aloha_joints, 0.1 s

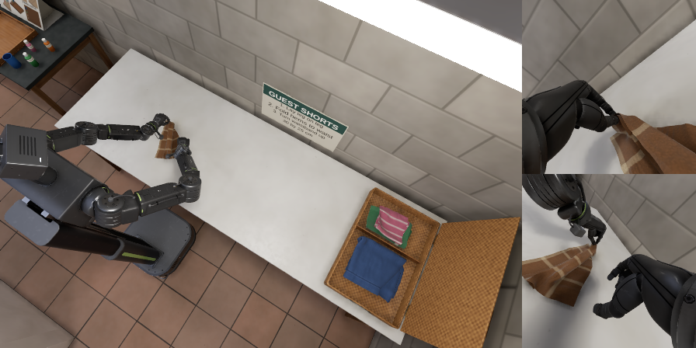R joints 56 29 -101 77 34 -16 47, 521 -40 114, 2 19 -98, 76 63 14, 32, tips 12 9 104, 13 70 106, 5 37 62, -8 34 55, -18 33 50. L joints 40 15 -83 41 -37 -37 122, 629 162 56, 44 3 -90, -89 -14 -44, 0, tips 13 -32 104, 14 -43 105, 5 -38 53, -8 -36 47, -18 -35 42. Torso joints 935. Base. Camera 147 -751 1583, 30 16 -94, 53 -85 3
[0.706, 0.257, -1.452, 0.720, -0.650, -0.643, 2.135, 0.00, 0.013, -0.032, 0.104, 0.014, -0.043, 0.105, 0.005, -0.038, 0.053, -0.008, -0.036, 0.047, -0.018, -0.035, 0.042, 0.984, 0.507, -1.762, 1.351, 0.597, -0.279, 0.812, 0.40, 0.012, 0.009, 0.104, 0.013, 0.070, 0.106, 0.005, 0.037, 0.062, -0.008, 0.034, 0.055, -0.018, 0.033, 0.050, 0.935, 0.000, 0.000, 0.000]

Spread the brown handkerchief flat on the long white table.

[0.701, 0.218, -1.453, 0.639, -0.710, -0.635, 2.208, 0.00, 0.017, -0.064, 0.086, 0.021, -0.011, 0.084, 0.005, -0.038, 0.053, -0.009, -0.035, 0.047, -0.018, -0.034, 0.043, 1.017, 0.488, -1.824, 1.329, 0.652, -0.233, 0.785, 0.39, 0.012, 0.009, 0.104, 0.013, 0.069, 0.105, 0.005, 0.037, 0.063, -0.009, 0.034, 0.055, -0.017, 0.033, 0.050, 0.936, 0.000, 0.000, 0.000]
